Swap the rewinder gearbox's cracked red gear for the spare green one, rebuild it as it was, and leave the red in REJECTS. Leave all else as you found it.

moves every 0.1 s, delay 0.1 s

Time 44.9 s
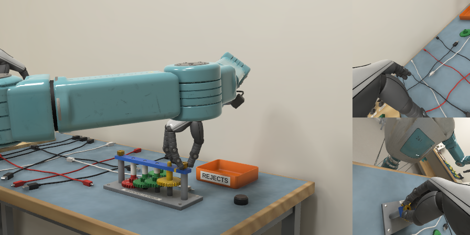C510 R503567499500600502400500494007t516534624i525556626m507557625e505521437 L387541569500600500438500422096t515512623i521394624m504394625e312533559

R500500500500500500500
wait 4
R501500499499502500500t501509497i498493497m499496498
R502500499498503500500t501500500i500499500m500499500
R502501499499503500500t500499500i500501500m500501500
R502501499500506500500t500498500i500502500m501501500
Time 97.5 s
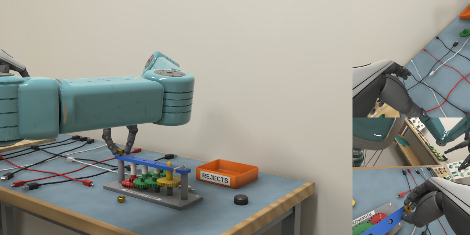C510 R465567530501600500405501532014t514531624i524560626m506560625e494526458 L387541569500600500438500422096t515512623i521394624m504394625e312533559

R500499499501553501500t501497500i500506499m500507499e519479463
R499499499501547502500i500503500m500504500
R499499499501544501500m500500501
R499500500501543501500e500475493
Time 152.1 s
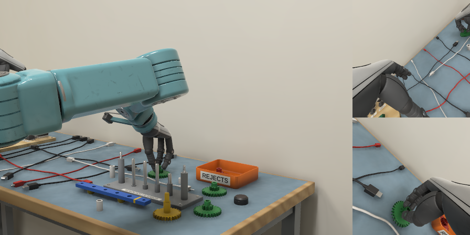C510 R487584552504600506563493578008t515533624i524554625m506559626e491518463 L387541569500600500438500422096t515512623i521394624m504394625e312534559

R500499500t500509498m500494497
R500492500
R499483497
R494474488e505480490
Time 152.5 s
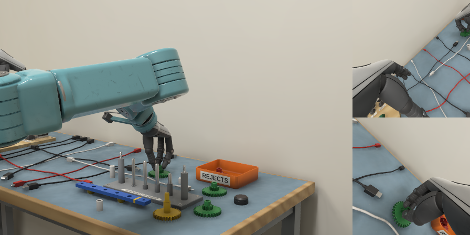C510 R487583552504600505563493578005t515535624i523553625m506558625e491517462 L387541569500600500438500422096t515512623i521394624m504394625e312534559

R488469477e508475484
R484468467m500494498e511474477
R480469460t500509497i499496499e512476473
R479470458t500511496m500493497e510477473
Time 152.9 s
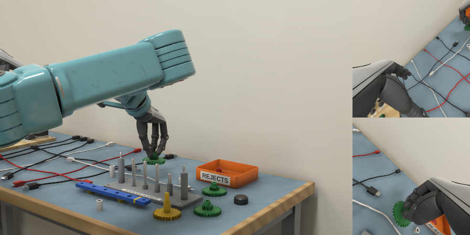C510 R483571544504600506563493578005t515535624i523553625m506558625e494508456 L387540569500600500438500422096t515512623i521394624m504394625e312534559

R480472459e508480475
R482482464m499493497e505486480
R486493471e504491485
R492505483
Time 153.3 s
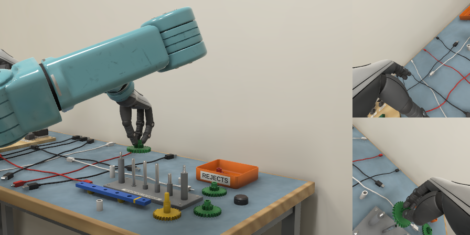C510 R475560527504600506563492578004t515536624i523552625m507558625e498500445 L387540569500600500438500422096t515512623i521394624m504394625e312533559

R497511494
R499510499t500507498i500499500m500494498
R499504500
Ri500498499
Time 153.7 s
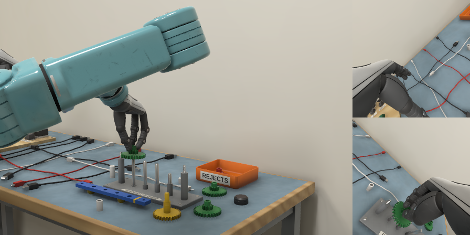C510 R473564523504600506563493578004t515536624i523553625m506558625e499501444 L387541569500600500438500422096t515512623i521394624m504394625e312533559

Rm500494497
hold
R500500501
R501500503
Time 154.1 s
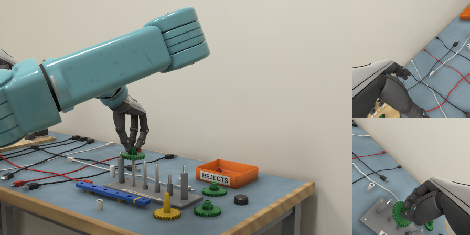C510 R472564523504600506563493578005t515535624i524553625m507557625e499501444 L387541569500600500438500422096t515512623i521394624m504394625e312533559

R501500503
R500500502
R500501501
R500503500i500499500
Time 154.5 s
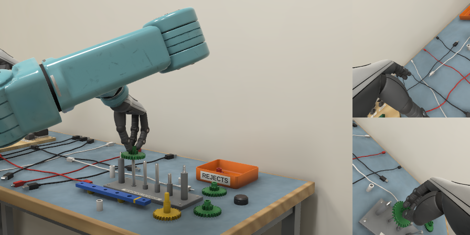C510 R473564524504600506563493578005t515535624i524552625m507558625e498501444 L387541569500600500438500422096t515512623i521394624m504394625e312533559

R500506499
R499509499
R499513500
R499517500
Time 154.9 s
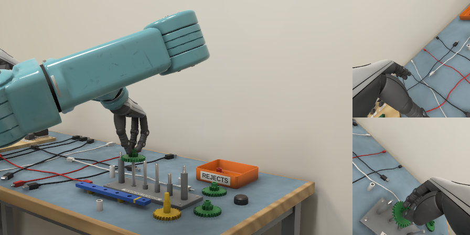C510 R472566524504600506563493578005t515535624i524553625m507557625e499502445 L387541569500600500438500422096t515512623i521394624m504394625e312533559

R500523500e499510507
R499530499
R499528500
R499518500
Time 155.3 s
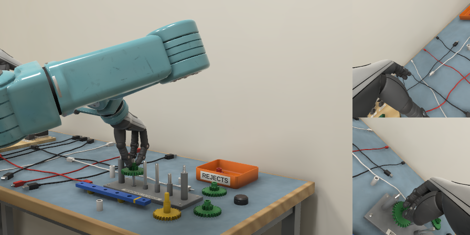C510 R472575524504600506563493578005t515535624i524553625m507557625e499507447 L387541569500600500438500422096t515512623i521394624m504394625e312534559

R500509500
R500505500
R500503500t500504499i500499500m500497499
Rt499500500i500499500m500499500
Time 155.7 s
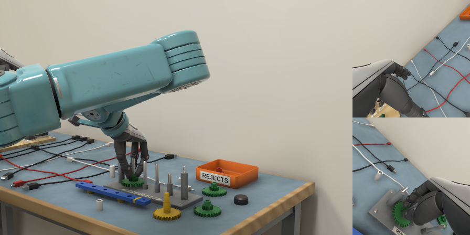C510 R472581524504600506563493578005t515535624i524553625m507557625e499510448 L387540569500600500438500422096t515512623i521394624m504394625e312533559

R500500500500499500500t500499500i500501500m500501500
Rt500499500i500502500m500502500
Rt500498500i500503500m500502500
Rt500497500i500504500m500503500
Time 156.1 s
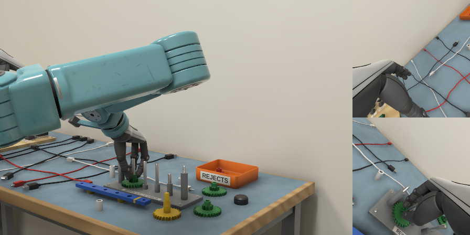C510 R472581524504600506562493578008t514533624i524554625m507559625e499510448 L387541569500600500438500422096t515512623i521394624m504394625e312534559

Rt500492500i500512500m500507500
Rt501495500
hold
hold
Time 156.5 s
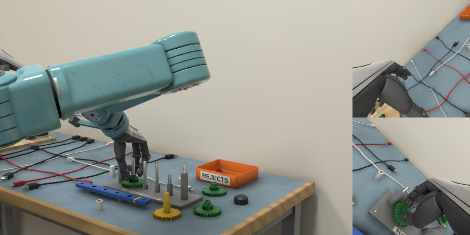C510 R472581524504600506562493578022t515527624i524564625m507565625e499510448 L387541569500600500438500422096t515512623i521394624m504394625e312534559

R500494500
R500485500
R500474500i499500500e498482495
R500465500
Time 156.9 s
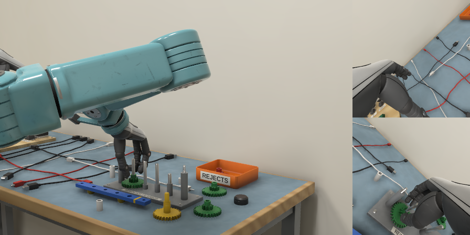C510 R472578524504600506562493578024t515527624i524566625m507567625e499509447 L387541569500600500438500422096t515512623i521394624m504394625e312534559

R505463495
R513467488
R524478478
R535492469e514500455
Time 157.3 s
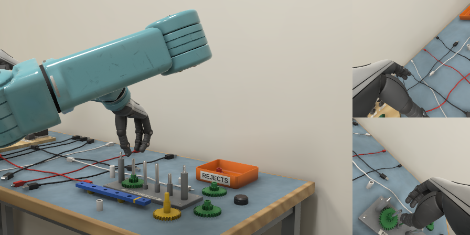C510 R475564521504600506562493578024t515527624i523566625m507567625e500501441 L387541569500600500438500422096t515512623i521394624m504394625e312533559

R541502464500501500500
R543504462
R542504462
R542504462e503514446
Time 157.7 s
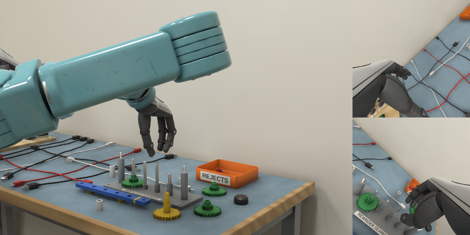C510 R490563507504600506562493578024t515527624i523566625m507567625e506504420 L387541569500600500438500422096t515512623i521394624m504394625e312534559

R542505462
R541507462
R536514468
R526524477499501499500
